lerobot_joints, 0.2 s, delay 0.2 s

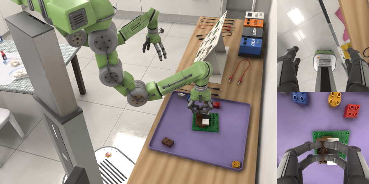R joints 36 2 20 89 124 144 141, 404 -435 55, 2 -1 -100, 59 -81 2, 5, tips 18 -10 128, 18 10 129, -18 10 128, -18 -10 128. L joints -16 25 22 61 126 140 -128, 577 55 109, 0 0 -100, 0 -100 0, 126, tips 18 74 147, 18 -74 147, -18 -74 147, -18 74 147. Torso joints 748. Base. Camera -464 -1054 1068, 48 60 -64, 73 -67 -9
{"right_j1.pos": 36.4, "right_j2.pos": 2.0, "right_j3.pos": 20.4, "right_j4.pos": 89.4, "right_j5.pos": 123.6, "right_j6.pos": 143.6, "right_j7.pos": 140.6, "right_grip.pos": 4, "right_thumb_x.pos": 18.4, "right_thumb_y.pos": -10.5, "right_thumb_z.pos": 128.4, "right_index_x.pos": 18.4, "right_index_y.pos": 10.4, "right_index_z.pos": 128.7, "right_middle_x.pos": -18.4, "right_middle_y.pos": 9.9, "right_middle_z.pos": 128.3, "right_ring_x.pos": -18.4, "right_ring_y.pos": -10.0, "right_ring_z.pos": 128.0, "left_j1.pos": -16.2, "left_j2.pos": 25.2, "left_j3.pos": 22.1, "left_j4.pos": 61.5, "left_j5.pos": 126.2, "left_j6.pos": 139.8, "left_j7.pos": -127.5, "left_grip.pos": 100, "left_thumb_x.pos": 18.4, "left_thumb_y.pos": 74.0, "left_thumb_z.pos": 146.6, "left_index_x.pos": 18.4, "left_index_y.pos": -74.1, "left_index_z.pos": 146.5, "left_middle_x.pos": -18.4, "left_middle_y.pos": -74.1, "left_middle_z.pos": 146.5, "left_ring_x.pos": -18.4, "left_ring_y.pos": 74.1, "left_ring_z.pos": 146.5, "t1.pos": 748.1, "forward.pos": 0.0, "left.pos": 0.0, "turn_left.pos": 0.0}

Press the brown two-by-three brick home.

{"right_j1.pos": 36.4, "right_j2.pos": 2.3, "right_j3.pos": 20.4, "right_j4.pos": 88.3, "right_j5.pos": 123.0, "right_j6.pos": 144.1, "right_j7.pos": 140.2, "right_grip.pos": 13, "right_thumb_x.pos": 18.4, "right_thumb_y.pos": -16.9, "right_thumb_z.pos": 135.5, "right_index_x.pos": 18.4, "right_index_y.pos": 18.7, "right_index_z.pos": 134.3, "right_middle_x.pos": -18.4, "right_middle_y.pos": 20.6, "right_middle_z.pos": 135.4, "right_ring_x.pos": -18.4, "right_ring_y.pos": -19.9, "right_ring_z.pos": 136.1, "left_j1.pos": -16.3, "left_j2.pos": 25.7, "left_j3.pos": 22.0, "left_j4.pos": 61.0, "left_j5.pos": 126.1, "left_j6.pos": 139.8, "left_j7.pos": -127.5, "left_grip.pos": 100, "left_thumb_x.pos": 18.4, "left_thumb_y.pos": 74.0, "left_thumb_z.pos": 146.6, "left_index_x.pos": 18.4, "left_index_y.pos": -74.1, "left_index_z.pos": 146.5, "left_middle_x.pos": -18.4, "left_middle_y.pos": -74.1, "left_middle_z.pos": 146.5, "left_ring_x.pos": -18.4, "left_ring_y.pos": 74.1, "left_ring_z.pos": 146.5, "t1.pos": 746.7, "forward.pos": 0.0, "left.pos": 0.0, "turn_left.pos": 0.0}
